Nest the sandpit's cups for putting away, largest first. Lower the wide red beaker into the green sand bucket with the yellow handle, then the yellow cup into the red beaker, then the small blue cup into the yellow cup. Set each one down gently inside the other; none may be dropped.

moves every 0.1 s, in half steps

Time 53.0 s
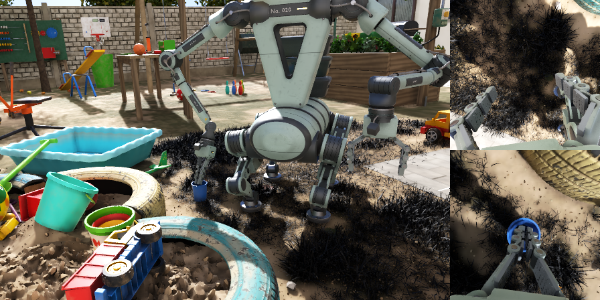C517 R466640599475591468422501562003e441509630 L605587475500600500408500539116e673523527

R500536500
R500526502500500500528
R500514502
hold
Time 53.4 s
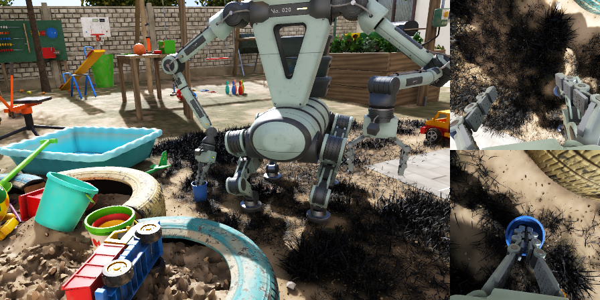C517 R466645600475591468422501562003e444513629 L605587475500600500408500539116e673523527

hold
R500500500
hold
hold
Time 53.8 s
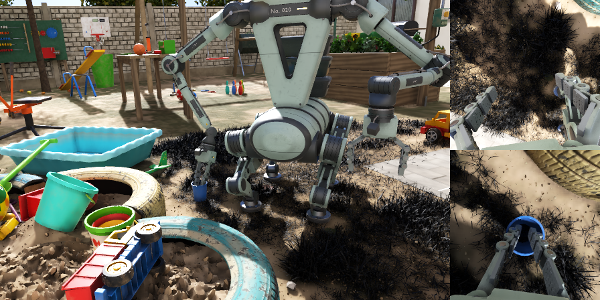C517 R466645600475591468422501562029e444513629 L605587475500600500408500539116e673523527

hold
hold
hold
R500478500
R500450500
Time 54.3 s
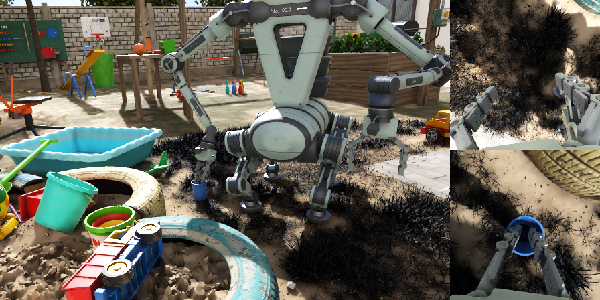C517 R466642600475591468422500562029e443512630 L605587475500600500408500539116e673523527

R500424500
R500412500
R500418498
R500438498
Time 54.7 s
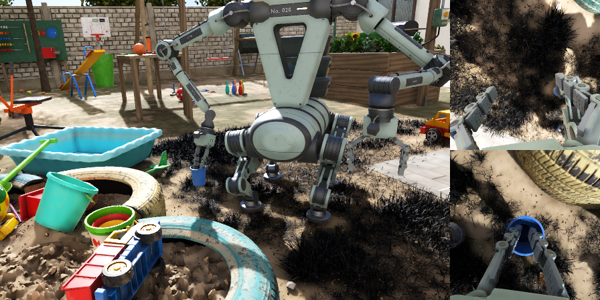C517 R466624600475592468422500562029e438498633 L605587475500600500408500539116e673523527

R500466500
R500488500
hold
hold
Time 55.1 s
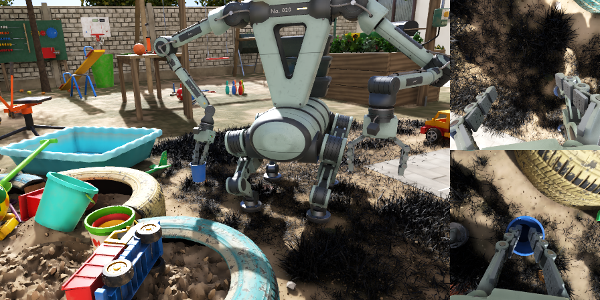C517 R466621600475591468422501562029e437494634 L605587475500600500408500539116e673523527

R500478498
R497452494
R492428485
R488416473
